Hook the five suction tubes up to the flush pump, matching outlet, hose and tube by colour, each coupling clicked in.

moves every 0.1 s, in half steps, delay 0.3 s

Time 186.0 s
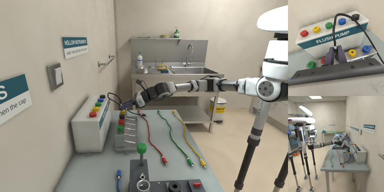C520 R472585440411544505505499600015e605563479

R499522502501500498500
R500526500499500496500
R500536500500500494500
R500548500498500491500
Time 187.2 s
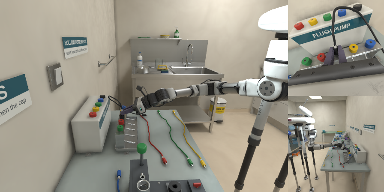C520 R472592439410544504504499600015e605568478

hold
hold
R498494499499500502512
hold
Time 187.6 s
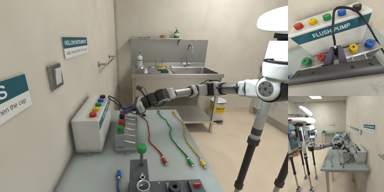C520 R472592439411545505505499600015e605568478

hold
hold
hold
hold
R515494500500500494500
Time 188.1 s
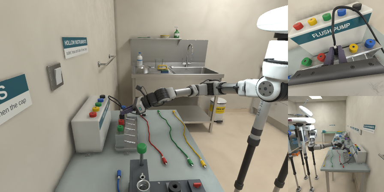C520 R472592439411545505505499600019e605568478

R540482497499500481500e513440520
R566468496498498470500e517406526
R581458495498498464500e524388526
R582460503497496460500e526392518
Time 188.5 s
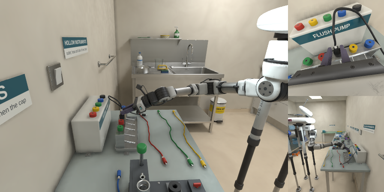C520 R473591439411546505505499600027e605567478

R573470520498494458500
R556492544498494458500
R534516568498494458500
R518534587498492458500
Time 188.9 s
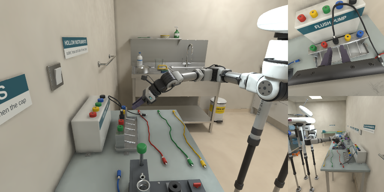C520 R490583440427568503503499600027e610546483

R513542596499492460500
R512544600499492460500
R512544600501492461500
R511548597502492459500
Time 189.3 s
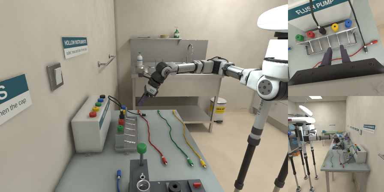C520 R496586455450587500498499600027e612535484

R512554595504492459500
R512556587503492461500
R510556578504492466500
R506544556503494476500
